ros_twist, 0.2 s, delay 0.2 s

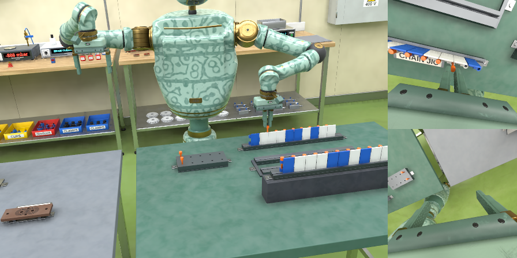R 382 -370 1240, 0 0 -100, 0 -100 0, 110. L 293 311 953, 2 0 -100, 20 -98 0, 10. Camera 1748 113 1590, -91 -7 -41, -6 100 -6

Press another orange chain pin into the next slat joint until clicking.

right_twist: {linear: {x: 0.000, y: 0.000, z: 0.000}, angular: {x: 0.00, y: 0.00, z: 0.00}}
right_gripper: {position: 0.110}
left_twist: {linear: {x: 0.000, y: -0.001, z: -0.075}, angular: {x: 0.00, y: 0.00, z: 0.00}}
left_gripper: {position: 0.000}
